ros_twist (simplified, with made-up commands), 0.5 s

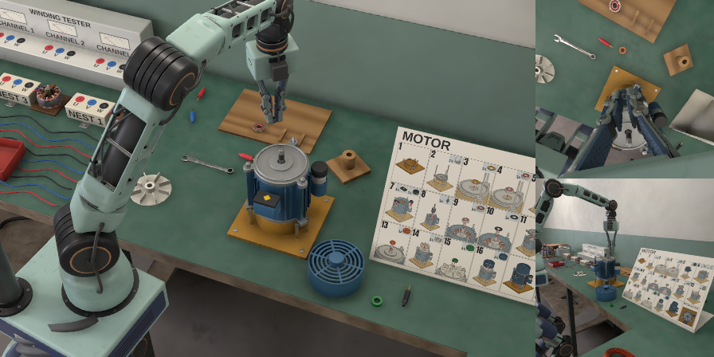R 524 -104 231, 0 0 -100, 76 -65 0, 9. Camera -557 -752 1358, 58 36 -73, 51 -86 -2

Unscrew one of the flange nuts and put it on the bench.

twist: {linear: {x: 0.034, y: 0.167, z: -0.062}, angular: {x: 0.00, y: 0.00, z: -1.99}}
gripper: {position: 0.000}
